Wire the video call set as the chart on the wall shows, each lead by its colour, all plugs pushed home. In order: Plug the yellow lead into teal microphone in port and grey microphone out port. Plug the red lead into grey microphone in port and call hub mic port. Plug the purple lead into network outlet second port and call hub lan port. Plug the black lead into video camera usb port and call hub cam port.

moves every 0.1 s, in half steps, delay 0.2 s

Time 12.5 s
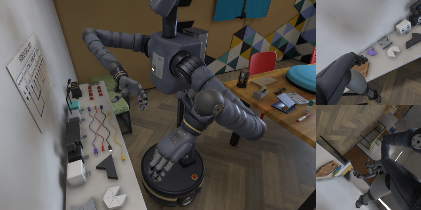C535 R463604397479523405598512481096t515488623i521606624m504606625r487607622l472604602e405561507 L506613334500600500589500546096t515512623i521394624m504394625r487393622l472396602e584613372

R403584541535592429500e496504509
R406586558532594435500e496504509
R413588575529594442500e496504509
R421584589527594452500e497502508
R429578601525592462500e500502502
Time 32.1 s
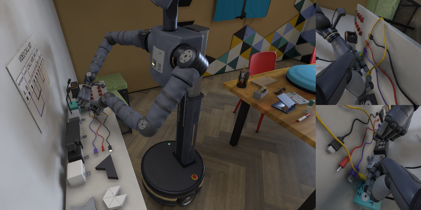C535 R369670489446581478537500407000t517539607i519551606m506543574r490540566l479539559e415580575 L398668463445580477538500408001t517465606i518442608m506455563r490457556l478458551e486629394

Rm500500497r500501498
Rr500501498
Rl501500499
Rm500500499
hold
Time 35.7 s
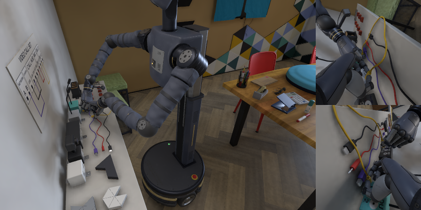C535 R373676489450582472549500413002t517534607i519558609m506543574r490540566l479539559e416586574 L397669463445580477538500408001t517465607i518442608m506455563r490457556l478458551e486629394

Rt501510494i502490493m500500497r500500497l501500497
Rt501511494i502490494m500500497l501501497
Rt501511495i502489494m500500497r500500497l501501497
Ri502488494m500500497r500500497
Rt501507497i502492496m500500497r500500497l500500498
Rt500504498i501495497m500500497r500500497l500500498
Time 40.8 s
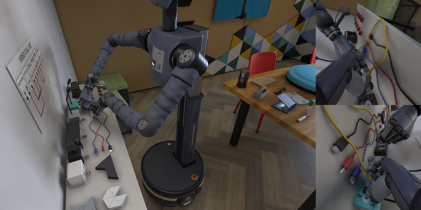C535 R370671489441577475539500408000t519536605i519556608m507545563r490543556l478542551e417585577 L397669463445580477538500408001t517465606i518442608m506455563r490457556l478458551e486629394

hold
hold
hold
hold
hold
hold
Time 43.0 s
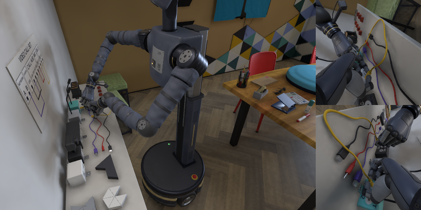C535 R374671491446581478537500407007t518531606i518563608m507544573r490540564l479539558e417580577 L397669463445580477538500408001t517465606i518442608m506455563r490457556l478458551e486629394

R500498498t500505500i500495500
Rr500500501
Ri501495500
Rt500501500i501495500
Rt500501500i501495500
Rt500502500i500495500
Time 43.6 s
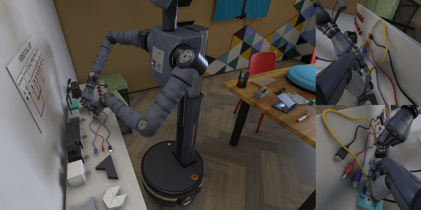C535 R374671491446581478537500407000t518536607i519557608m507544574r490540566l479539560e417580577 L397669463445580477538500408001t517465606i518442608m506455563r490457556l478458551e486629394

Rt500503500i500500499
Rt500502498i500497498
Rt501509495i502490494m500500498r500500498l500500498
Rt502514491i503484490m500500497r500500497
Rt502517490i504483489m500500497l501500497
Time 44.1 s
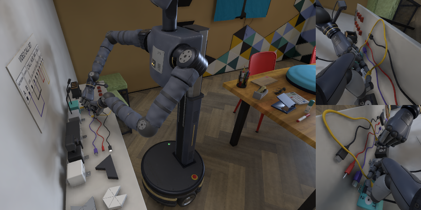C535 R374671491446581478537500407000t517537606i519555608m507544574r490540566l479539560e417580577 L397669463445580477538500408001t517465606i518442608m506455563r490457556l478458551e486629394

Rt502517489m500500497r500500497
R498500500i503483488m500500497r500500497l501501498
Rm500500497l501500498
R496498497i504483488m500500497r500500497l500500498
R492498497
R489500496m500500497r500501497l500500498
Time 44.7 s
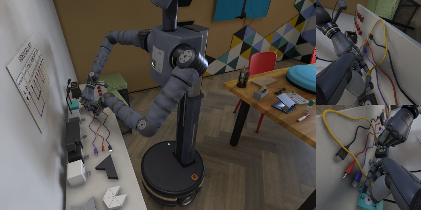C535 R374671491446581478537500407000t518537607i519553609m507544568r490540561l479540555e417580577 L397669463445580477538500408001t517465606i518442608m506455563r490457556l478458551e486629394

R483500495
R477498492m500500497r500501498l500501498
R473498491
R471496493
R467496494m500501499r499501499l500501499
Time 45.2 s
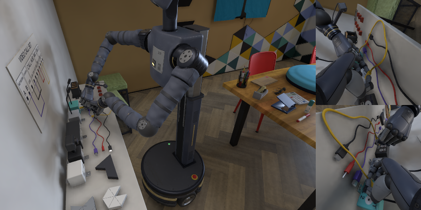C535 R373671490447582478538499407000t518538605i519552607m507544564r490541557l479540552e416580576 L398668463445580477538500408001t517465606i518442608m506455563r490457556l478458551e486629394

R467496494
R469498492
R471496491
R471492491
hold
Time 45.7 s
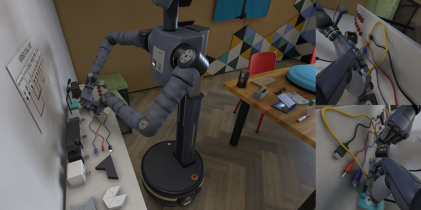C535 R372672490447582478538500408000t518538604i519552606m507545563r490542556l478541551e416581575 L398668464445580477538500408001t517465606i518442608m506455563r490457556l478458551e486629394

R471490493
R470490495
R468492496
R468494496
Lt502494498i501505497
hold
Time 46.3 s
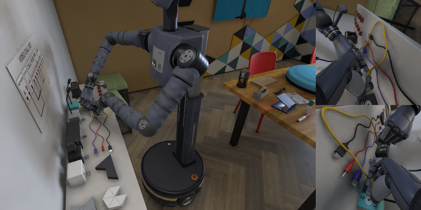C535 R373672490447582477538499408000t518538604i519552606m507545563r490542556l478541551e416581575 L398668463445580477538500408001t517465606i518442608m506455563r490457556l478458551e486629394

hold
R472494495t501514494i503487493m500500501r500501500
R476494496t500505499i501497498m500500504r500500502l500500502
R482496497t499495503i498509501m500499509r500498507l501497505
R492496499t499490503i498513502m500499506r500498508l501498504
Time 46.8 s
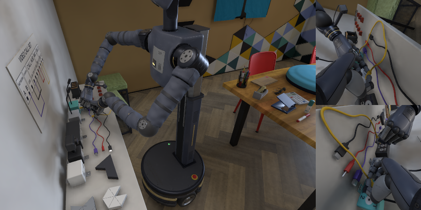C535 R373672490447581478538500408000t519538604i519552606m507545563r490542556l478542551e416581576 L398668463445580477538500408001t518465607i519442608m506455563r490457556l478458551e486629394

R506494501t498489503i497513501m499500506l500499503
R515486505t499493501i498512502m499499504r500500504l500500502 L498500500
R523476517500504500500t500498500i500503501m500500504 L492500509
R522466533500512500500i500499500m500500502l501500502 L484502521
R520464559500524500500 L469504535
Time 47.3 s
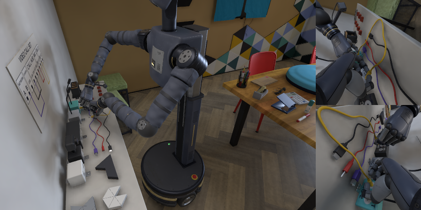C535 R374670491445581478537500407013t517527607i517568608m506543573r490540565l478539557e417578578 L397669463445581477538500408001t518465607i519442608m506455563r490457556l478458551e485629395

R515468574500532500500t500501500i500498500l501500502 L457506543500500498500
R510478565500530500500i500499500 L463504534
R508488544500522498500l500500501 L476502518t500493496i501506496
R508494534502516498500 L484500509t500494497i501505497
R504492533502516500500 L484500509
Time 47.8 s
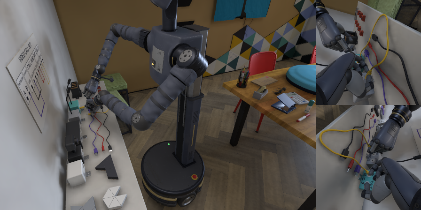C535 R378662507442581490515499401011t517528607i517566608m506544574r490540566l479539559e427570589 L388670472446581477538499408001t518465607i519442608m506455563r490457556l478458551e478627405

R504492535500516500500 L484502509e484486511
R503490537500516500500 L482502509e480482509
R505490538500518500500 L477500504e479478506
R505494529500514500500 L476500498e479478502
L483500495e484480499
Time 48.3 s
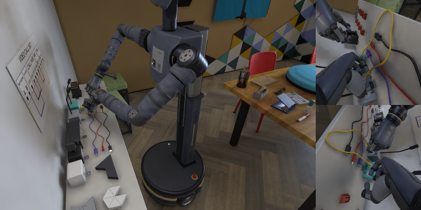C535 R379659517441581500500500400011t517529607i517566608m506544574r490540566l478539559e439573598 L384670474446581477538500408001t517465607i519442608m506455563r490457556l478458551e474623408

L491500494e490486498
Le496494499
hold
hold
R502498500
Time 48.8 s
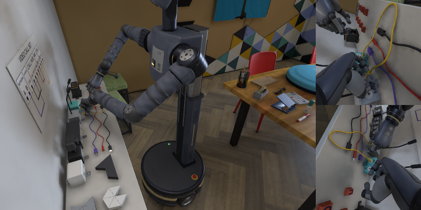C535 R379659519441581502495500400011t517529607i517566608m506544574r490540566l478539559e440574599 L380671473446581477538500408001t517465607i519442608m506455563r490457556l478458551e471620407

hold
R500500500
L500500500500500498500
Le492488497
L496498499502500498500
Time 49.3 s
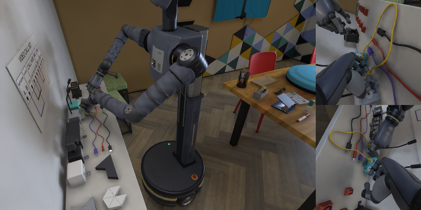C535 R379659520441581502495500400011t517529607i517566608m506544574r490540566l478539559e441574599 L380671473446581478538500408001t517465607i519442608m506455563r490457556l478458551e471620407

L494498497e487480494
L494498497500502498500
L493500495500502498500
L492500497
L494500497
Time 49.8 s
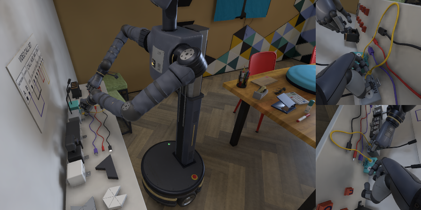C535 R379659520441581502495500400011t517529607i517566608m506544574r490540566l478539559e441574599 L379670473447582479538500407001t517465607i519442608m506455563r490457556l478458551e468616406

L496498497
Lt501493496i501506497
Lt501492495i501507496
Lt501490494i502509495
Lt500492496i501508496
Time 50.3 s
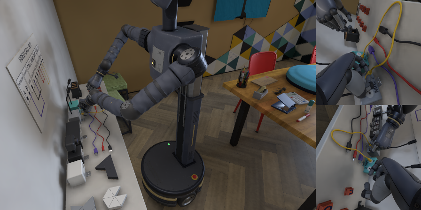C535 R380659520441581502495500400011t517529607i517566608m506544574r490540566l478539559e441574599 L378670473447582479537500407001t518465607i519442608m506455563r490457556l478458551e468616407

Lt500491495i501509495
Lt500492496i500508496
L496500497t501487493i502512493r500500501
L495500495t502484490i503515490
L493502495t502482489i504517489
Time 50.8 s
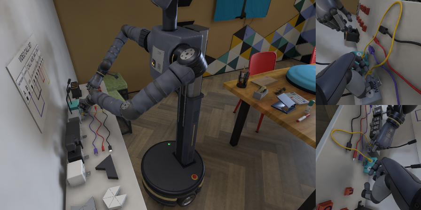C535 R380659520441581502495500400011t517529607i517566608m506544574r490540566l478539559e441574599 L378670473447582479537500407001t518465606i518442608m506455563r490457556l478458551e468616407

L493502495r500500499
L491502496
L492500497
L493498495
L493498493
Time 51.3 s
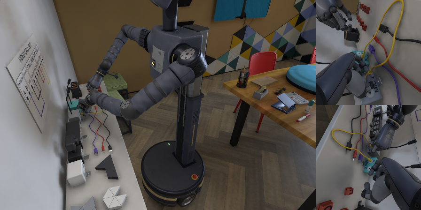C535 R380659520441581502495500400011t517529607i517566608m506544574r490540566l478539559e441574599 L377670472448583479537500407001t518465607i518442608m506455563r490457556l478458551e468615407

L491498492
L492500490
L491502492
hold
L491502492
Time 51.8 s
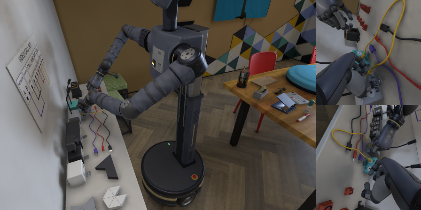C535 R380659520441581502495500400011t517529607i517566608m506544574r490540566l478539559e441574599 L377670472447583479537500407001t519465607i518442607m506455563r490457556l478458551e467615407

hold
hold
L495502493t499488494i502510495
L497502493t500498499i501502499
L501502496t500501500i500499500
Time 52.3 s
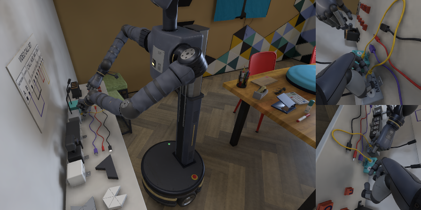C535 R380659520441581502495500400011t517529607i517566608m506544574r490540566l478539559e441574599 L377670472447582479537500407001t520465607i518442607m506455563r490457556l478458551e467615407

L504502499t500503500i499497500
L512502502t500505501i499496500
L517502507498500502500t500504500
L521500510497500504500t500502500
L519500508499500504500t499500500i500499500m500501505r500502504l500500503
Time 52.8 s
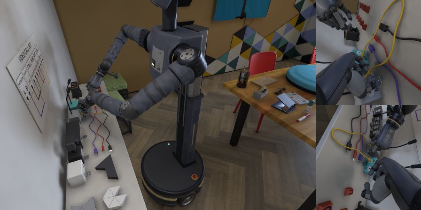C535 R379659519441581502495500400011t517529607i517566608m506544574r490540566l478539559e441574599 L378671472447582479538500407006t520468607i518439608m506455563r490457556l478458551e468616406

L512502502m500502507r500501504l500501503
L504500501t498500500m500502508r500502507l501502506
Lm500500506l500501504
Lm500499504r500500504l500500503
Lm500500502r500500502l500500502
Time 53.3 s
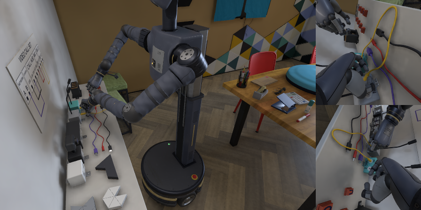C535 R379659520441581502495500400011t517529607i517566608m506544574r490540566l478539559e441574599 L381671473446581478538500407006t518469607i518437608m506458570r490459562l478460556e470618406

Lm500500502r500500502
Lt500495499i501505500r500501502l501501502
L500500502m500499501
Lt500496500i500505500r500500501
Lt500498500i500505500
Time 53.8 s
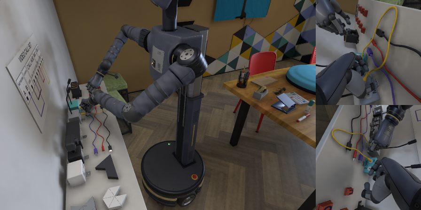C535 R380659520441581502495500400011t517529607i517566608m506544574r490540566l478539559e441574599 L381671474446581478538500407002t518466606i519441608m506457574r490460566l479461559e470618406

Li500505500
Lt500499500i501505500
Lt500498500i500501500
L498500498t500499499i500503498
Lt501492495i502509494m500500497r500500497l500500498
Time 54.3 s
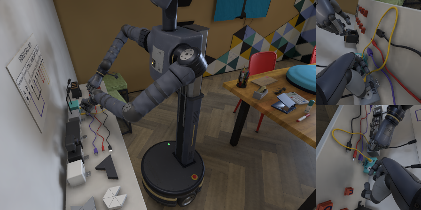C535 R380659520441581502495500400011t517529607i517566608m506544574r490540566l478539559e441574599 L381671474446581478538500407000t518464607i519445609m506456574r490460566l479461559e470618406

Lt502486491i503514490
Lt502483490i503517489m500500497r500500497l501500497
Lt502485491i502515490m500500497r500500497l501499497
L496500497t502484491i503516490m500500497r500500497
L494500497t502483489i503517488m500500497r500500497l500500498
